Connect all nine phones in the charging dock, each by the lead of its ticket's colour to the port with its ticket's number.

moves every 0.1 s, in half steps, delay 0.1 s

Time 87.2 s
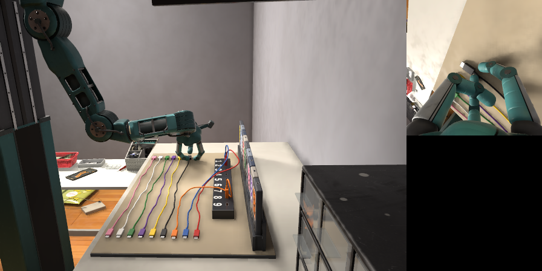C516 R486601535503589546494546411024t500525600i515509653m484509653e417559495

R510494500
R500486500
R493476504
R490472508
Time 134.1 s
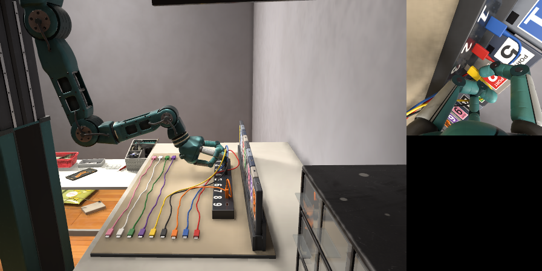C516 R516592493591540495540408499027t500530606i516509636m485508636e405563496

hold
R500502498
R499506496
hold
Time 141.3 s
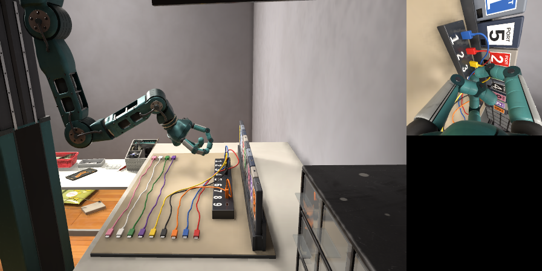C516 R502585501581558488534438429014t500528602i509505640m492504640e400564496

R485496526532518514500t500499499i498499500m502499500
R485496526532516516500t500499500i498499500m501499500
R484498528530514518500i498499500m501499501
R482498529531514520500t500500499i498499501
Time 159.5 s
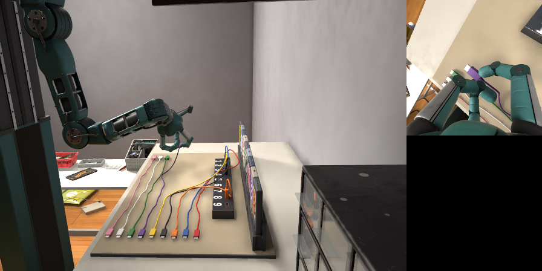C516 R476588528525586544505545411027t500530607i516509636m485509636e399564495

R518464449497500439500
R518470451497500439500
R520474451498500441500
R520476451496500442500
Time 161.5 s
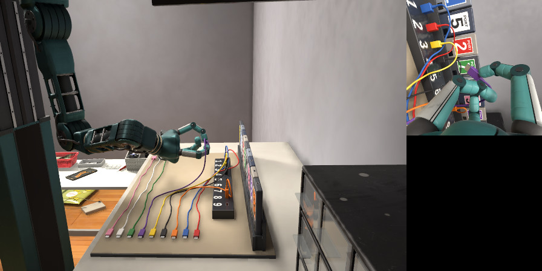C516 R502572475597509524522421443027t500530607i516509636m485509636e397564489

R527520463445514520500
R525522466445512520500
R526528468445510522500
R527540472445510522500
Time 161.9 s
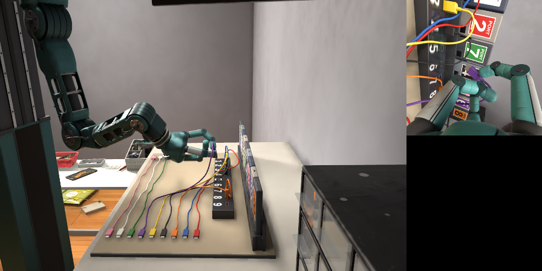C516 R507577467595529508530408474027t500530607i516509636m485509636e401563488

R527550476449508521500
R527562482466504513500
R523566491
R512550497
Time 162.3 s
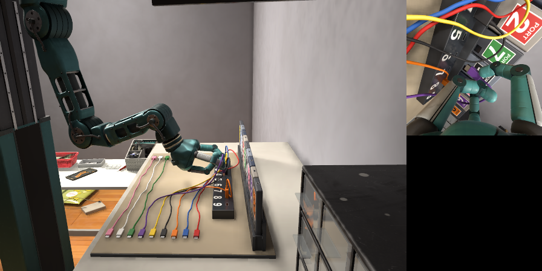C516 R513588462591541495541409500027t500530607i516509636m485509636e407562488

R504522501
R501506504
R499504506
R499502504
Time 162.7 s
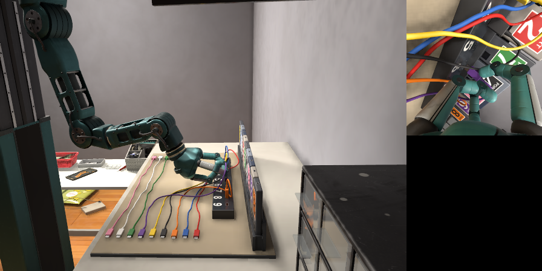C516 R514593463591541494541409500027t500530607i516509636m485509636e407562488

hold
hold
hold
R500502498
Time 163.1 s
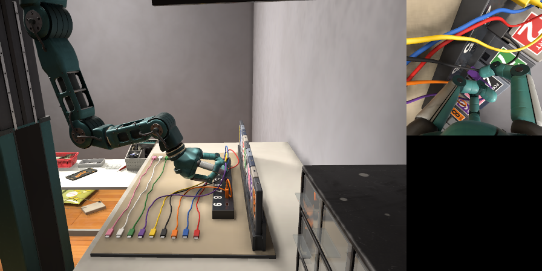C516 R514593463591541494541409500026t500530607i516509636m485509636e407562488

R502502498
R502504498
hold
R500504500
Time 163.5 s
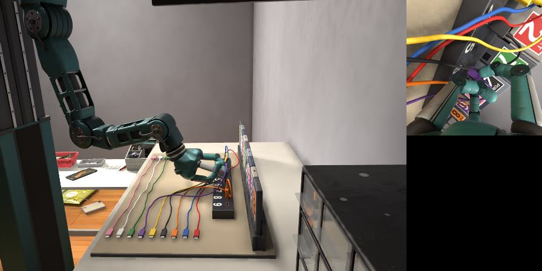C516 R514593463591541494541409500027t500530607i516509636m485509636e407562488

R500504500
R498504502
hold
R500502500
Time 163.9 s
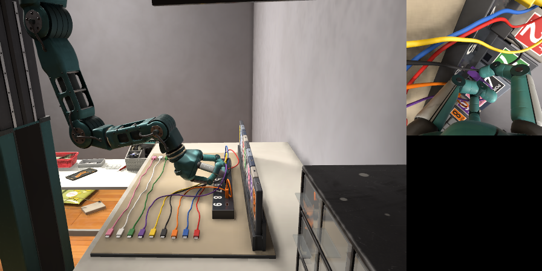C516 R514594463591541494541409500027t500530607i516509636m485509636e407562488

R502502498
R502504498
R500504500
hold
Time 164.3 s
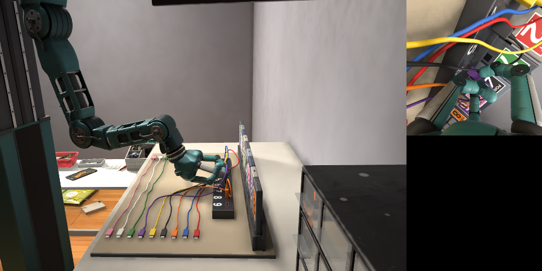C516 R515594463591541494541409500027t500530607i516509636m485509636e407562488

R498506500
hold
hold
R500504500
hold
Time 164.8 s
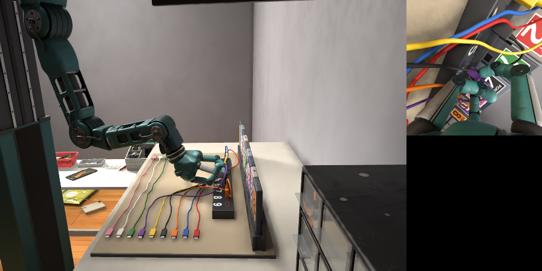C516 R514595463591540494540409500027t500530607i516509636m485509636e407562488

R500504500500500502500
R500506500
R500508500501500504500
R500510500
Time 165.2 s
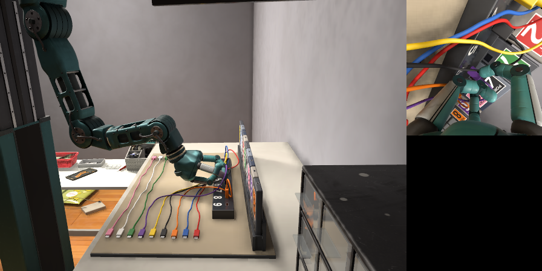C516 R514595463591541494541409500027t500530607i516509636m485509636e407562488

R500510500499500504500
R500512500499500506500
R500514500
R498516500
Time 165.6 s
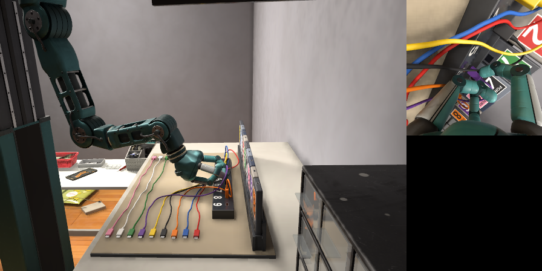C516 R515595463590543494543410500027t500530607i516509636m485509636e408562488

R498516500
R498516500
R498516500
R498516500
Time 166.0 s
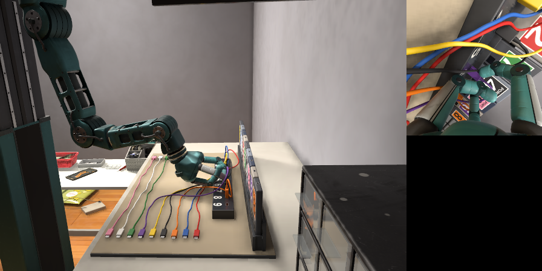C516 R515596463590543494543410500027t500530607i516509636m485509636e409561488

hold
R498518500
hold
hold
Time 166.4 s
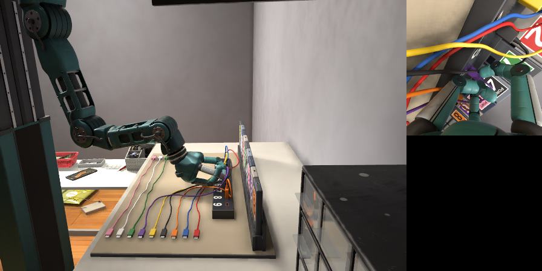C516 R515596463590543494543410500027t500530607i516509636m485509636e409561488

hold
Rt500499498
R496512501t500499500
R496506501i485491489m515491489
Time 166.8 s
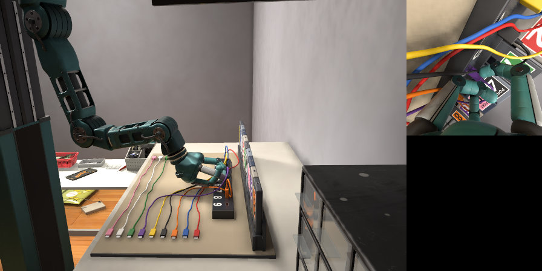C516 R515597463590543494543410500027t500530605i516509636m485508636e409561488

R498502500t500499501
R498500500
Rt500499500
Ri485491488
hold
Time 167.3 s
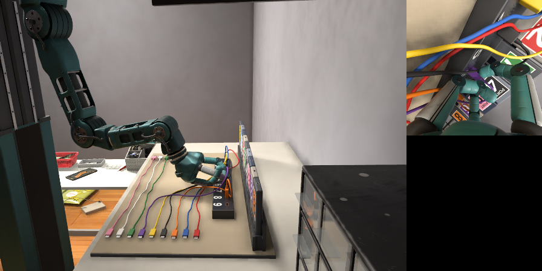C516 R515597463590544494544410500025t500528606i516509636m485508636e409562488

Ri501500500m499500500
Ri499499500m500500501
Rm501500500
Ri499500500
Rt500500499m501500500
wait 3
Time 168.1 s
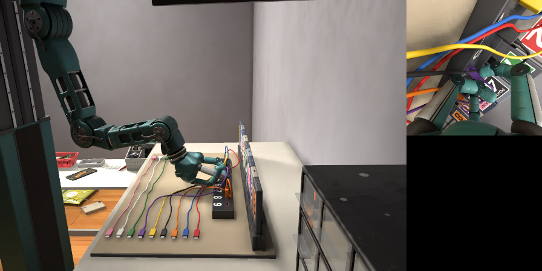C516 R514597463590544494544410500026t500528605i516509637m485509637e408562488

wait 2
R492498500t500500499i498499501m502499501
R482496500
R474496502t500500499
R467494501t500500499i498499501m502499501
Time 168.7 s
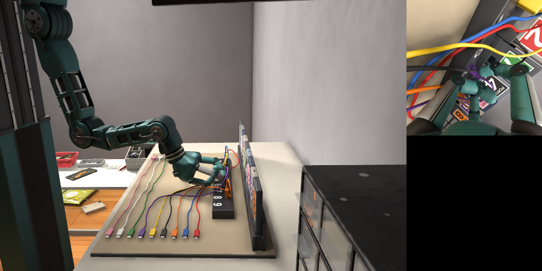C516 R512596463590544494544410500025t500528604i516509638m486508638e407562489

R459490501500500502500t500500499i498499501m502499501
R457484501503500503500i498499501m502499501
R480478502503500503500i498499501m502499501
R506474501503500503500t500499499i498499500m502499500
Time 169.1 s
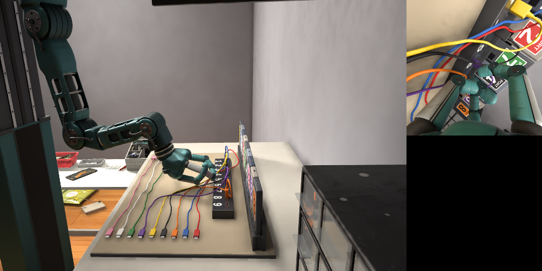C516 R504594463589546495546411499021t500528603i513508639m488507639e401563490

R516480501503500503500i498499501m502499501
Ri498499500m502499500
Rt500500499i498499501m502499501
Rt500500498i498499500m502499500
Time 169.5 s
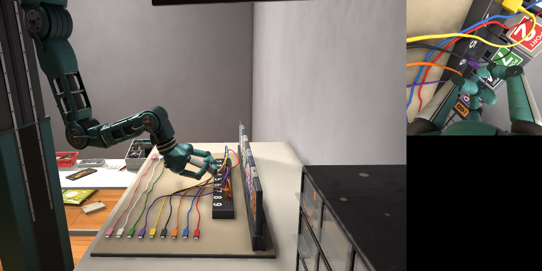C516 R506591464588547495547412497018t500527602i511506640m490506640e404563489

Rt500502503i496498503m502499504
R500500500i497498504
Rt500502504i499499504m500500504
Rt500501502i502501505m497501505
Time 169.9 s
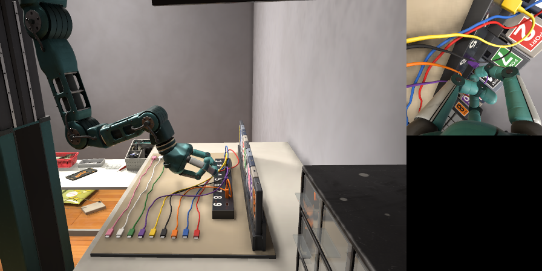C516 R506591464588547495547412497015t500529605i508505643m491505644e404563489

Ri504502505m496502505
Rt500500501i505503505m496502505
Rt500500499i505503505m496503505
hold
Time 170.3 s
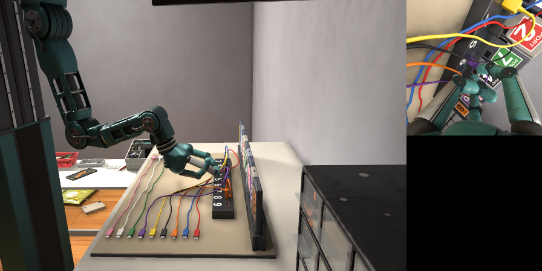C516 R506591464588547495547412497022t500530606i512507649m487507650e404563489

hold
hold
hold
Rt500500501
hold
Rt500500501
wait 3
R478494501
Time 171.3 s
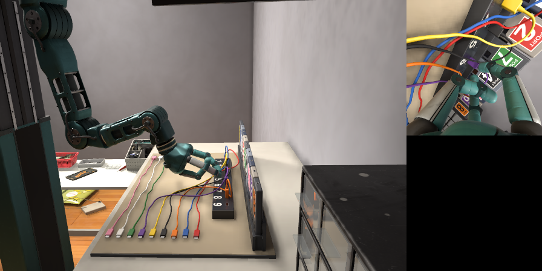C516 R506591464588547495547412497027t500530606i515509652m485509653e404563489

R458488503502502500500
R455472510511510496500
R468458515521518493500
R484456520529524494500
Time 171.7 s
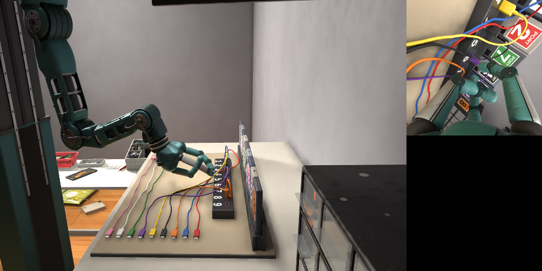C516 R500588465588546494546412493027t500530606i515509652m485509653e398564491

R497464523532524495500t500500499
R504472526532522495500
R504476526532522497500t500500501
R502480528535522499500
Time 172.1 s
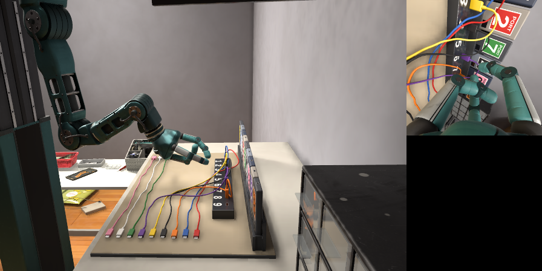C516 R498580469589544489539414468027t500530605i515509652m485509653e397564492

R500482531535520501500
R499486533535520503500
R499488535534520505500t500500499
R498492537534518507500
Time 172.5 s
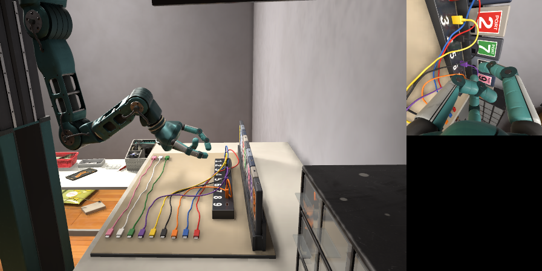C516 R498577475587547487532425442027t500530607i515509652m485509653e397564492

R496494538535516509500
R494498540535516511500
R493498542536516513500t500500501
R489500545534516513500
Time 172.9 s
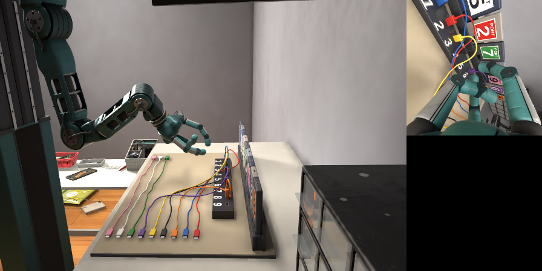C516 R497576483582556488527443422027t500530606i515509652m485509653e399564492

R487502546534514515500
R485504546532512518500t500500499
R484504549533510519500
R480504551533510521500
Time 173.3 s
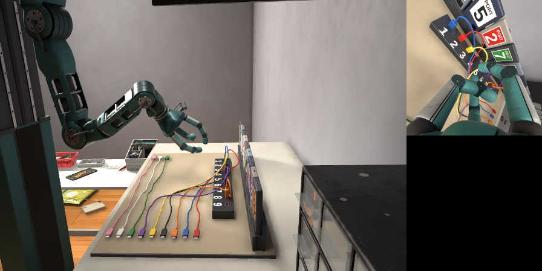C516 R495576492575566494523466409027t500530607i515509652m485509653e399564493

R478504552532510524500t500500501
R475506553530510524500
R473506553528508527500
R471506553529506529500
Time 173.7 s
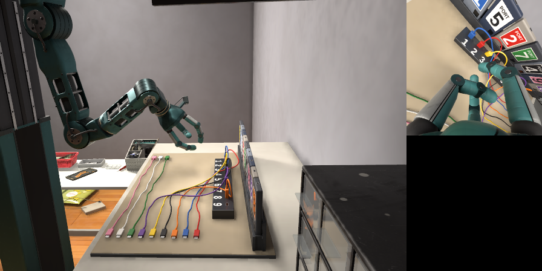C516 R490578503563577505519491402027t500530607i515509652m485509653e400564494

R469506554529506529500t500499499
R465508555527506529500
R462508553525504531500t500500499
R462508551525504531500t500500501
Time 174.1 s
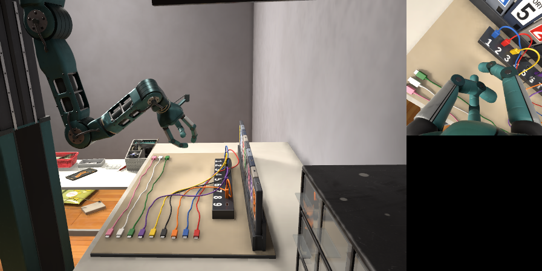C516 R483579515548586519514514402026t500529606i515509652m485509653e401564494

R460508552524502534500t500500501
R458512550522502534500
R457514548520502535500
R453524547520502535500t500500499
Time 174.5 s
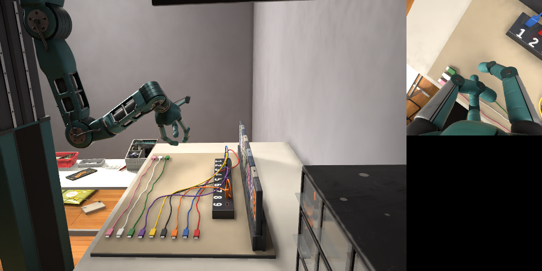C516 R475581526528590533506532406026t500529607i515509652m485509653e401564495

R452534543520500535500t500500498
R454556534514500528500t500500499
R463566520508500519500t500500501
R477548509504500509500
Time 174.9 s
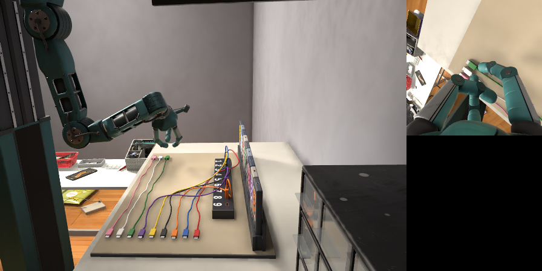C516 R465588535507590544496544410027t500529605i515509652m485509653e397564496

R493520504
hold
R500500500t500500499
R500502498
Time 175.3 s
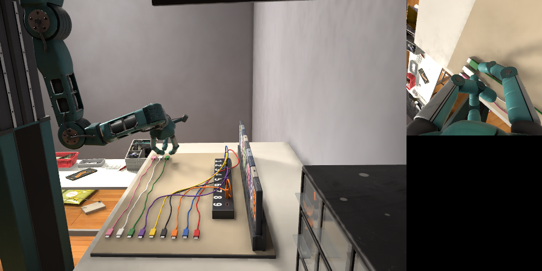C516 R462595537503589546494546411027t500529607i515509652m485509653e395565496

R500514498
R502528500498498502500
R502530500t500500501
R502522500500498500500
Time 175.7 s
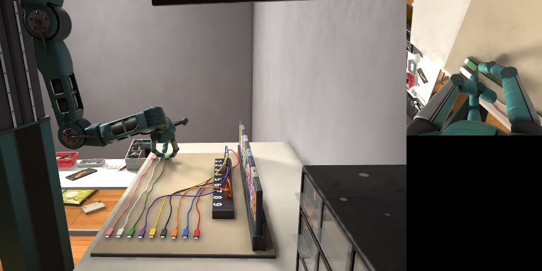C516 R462598537502589545495545411027t500529606i515509652m485509653e394565496

R500512500
hold
R508500500
R516500499
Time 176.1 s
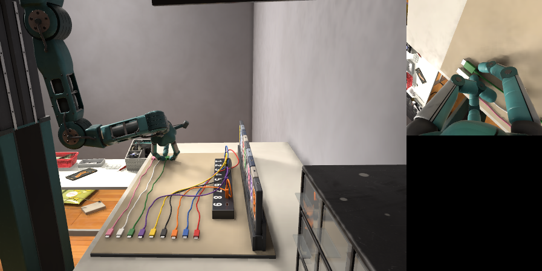C516 R462601537502589546495546411027t500529607i515509652m485509653e395565496

R522500499
R524500499
R522500499
R520498500
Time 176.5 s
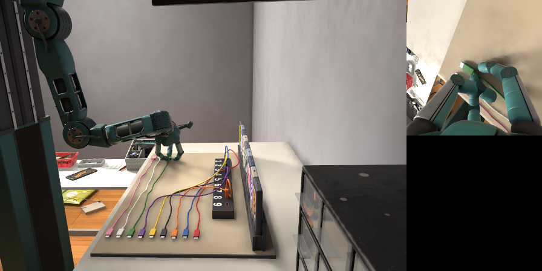C516 R467601536502589546495546411027t500529607i515509652m485509653e398564496

R510492500
R502486500
R493476504
R490472508
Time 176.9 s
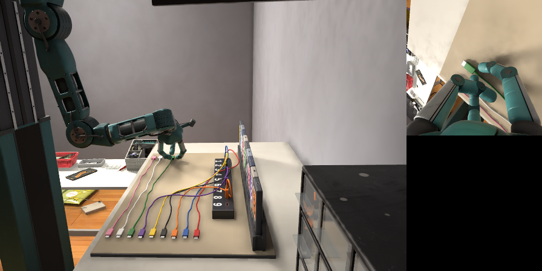C516 R469599536502589545495545411027t500529607i515509652m485509653e401564496

R491480508
R497492503
hold
hold
R501504504t500490510i502501492m498501491
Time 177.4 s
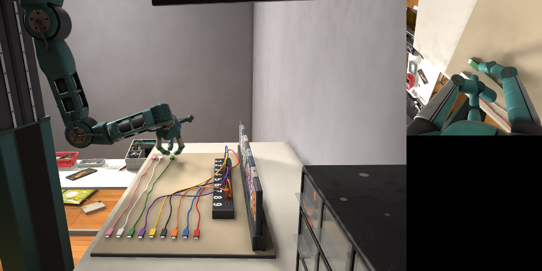C516 R467595538502589545495545411027t500529607i515509652m485509653e400564496

R498508509t500463526i504502485m496502484
R496512511t500455527i504502486
R496512511t500464518
R499512513t500478508
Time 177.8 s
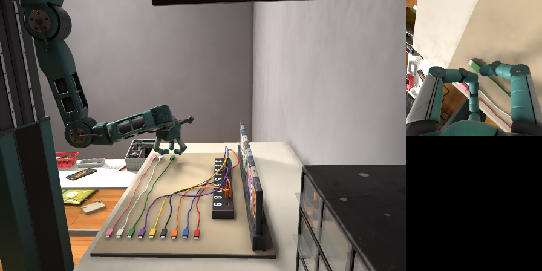C516 R467597539502589545495545411016t500492633i518510638m482510638e400564496

R498512511
R499518506
R498524502t500499500
R500524500t500500499
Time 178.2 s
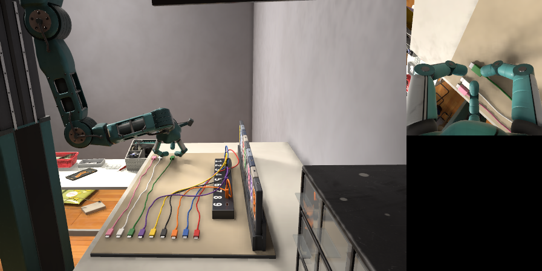C516 R467600541502589545495545411028t500477638i519511637m481511637e399564497

R500520500
R502516500t500500499
R500514500
hold
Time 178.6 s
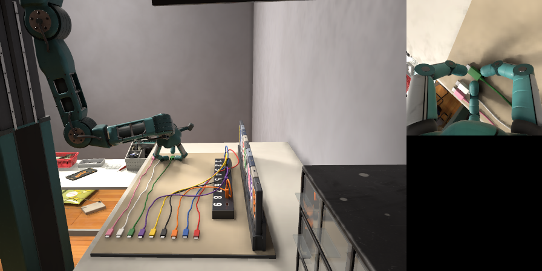C516 R467604541502589546495546411027t500478637i519511636m481511636e399564497

hold
Rt500503500i498499501m502499501
Rt500509500i496498501m507496501
Rt500505500i496498500m508495500
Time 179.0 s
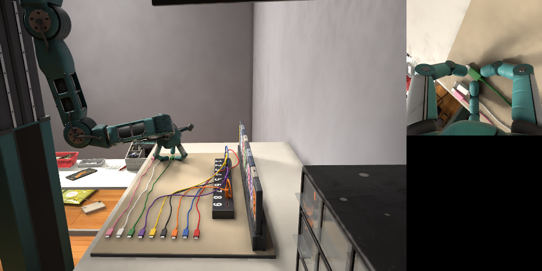C516 R467604541502589545495545411025t500479637i518510636m482511636e399564497

Rt500504500i496497500m504497500
Rt500504500i499500500m500500499
Rm500500499
Rt500500498i496498497m504497497
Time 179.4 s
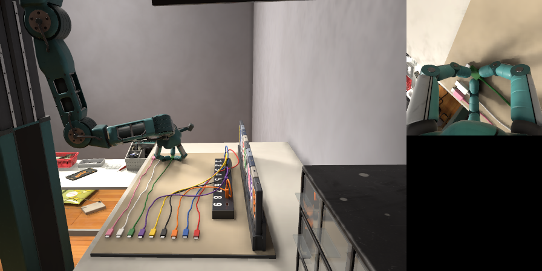C516 R467605541503589545495545411016t500486637i516509637m485508637e399564497

Rt500505494i488493492m513493491
Rt500511489i480488483m521488482
Rt500516487i474485476m526485475
Rt500510493
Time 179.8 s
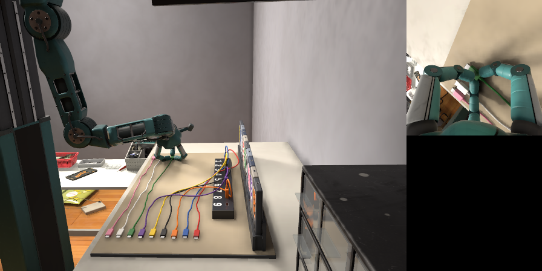C516 R467605541503589545495545411010t500494629i516509636m486508636e399564497

Rt500503499m526485475
Rt500498504i475486477m525486476
Rt500496505i477487480m523487479
Rt500496504i479488483m521488482
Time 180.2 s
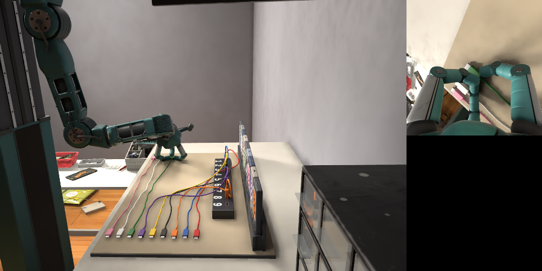C516 R467605541503589545495545411007t500500626i516509636m486508637e399564497

Rt500496502i481489485m519489484
Rt500497501i482490486m518490485
Rt500498501i483490487m517490486
Rt500500499i481489485m519489484
Rt500515495i480488484m520488483
